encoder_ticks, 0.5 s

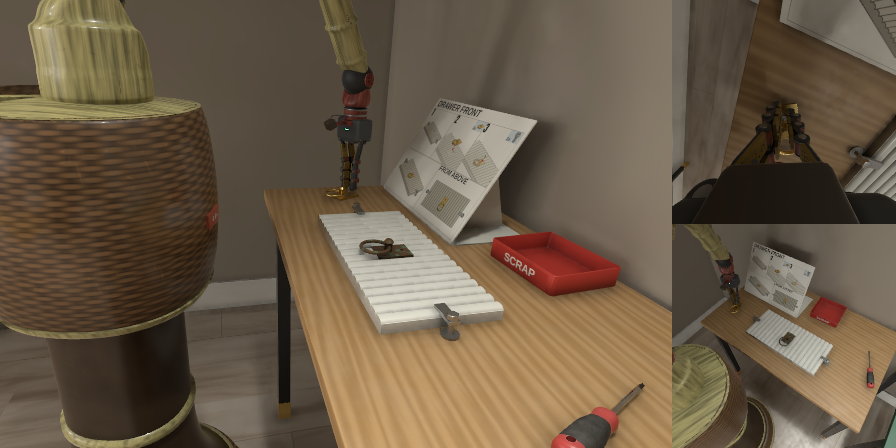R joints -49 47 25 79 0 30 10, 447 475 18, -1 -1 -100, 63 -77 0, 8. Torso joints 363. Base. Camera 430 -694 358, -2 93 -37, 100 3 4
1493,2581,2334,2941,2047,2389,2158,8,363,0,0,2048

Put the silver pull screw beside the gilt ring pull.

1494,2588,2336,2936,2047,2384,2158,6,363,0,0,2048
